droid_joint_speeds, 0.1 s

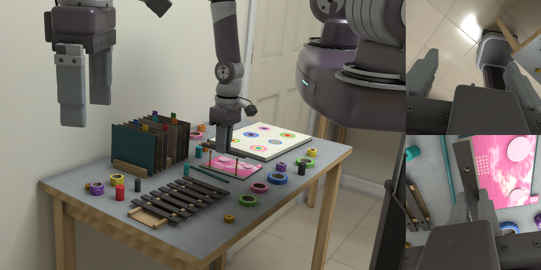R joints 29 53 33 105 -1 -12 2, 295 -318 78, 0 0 -100, -49 -87 0, 17. L joints 20 30 9 93 0 48 -20, 466 339 361, 0 0 -100, 0 -100 0, 94. Torso joints 881. Base. Camera 284 873 515, 6 -95 -32, -99 -8 6

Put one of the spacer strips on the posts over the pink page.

[0.00, 0.07, 0.00, -0.07, 0.00, -0.01, 0.00, 1.00, 0.00, 0.00, 0.00, 0.00, 0.00, 0.00, 0.00, 0.00, 0.000, 0.000, 0.000, 0.00]
